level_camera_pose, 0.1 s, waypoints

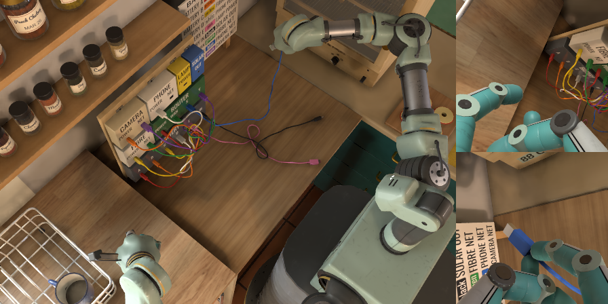R 197 1099 949, -6 81 58, 8 59 -81, 14, tips 0 28 100, 8 3 145, -8 2 145. L -197 1035 290, -27 77 58, -34 -64 69, 29, tips 0 -29 102, 17 -9 146, -17 -9 146. Base. Camera 1333, 2 89 45, 100 -2 0
R549775487494581558508559419014t500500500i500500500m500500500 L451759323473577558466436569029t500500500i500500500m500500500 B500500500

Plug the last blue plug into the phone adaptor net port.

R539760475474582552536558427000i490498495m510500495 L451759323473577558466436569030i500501500
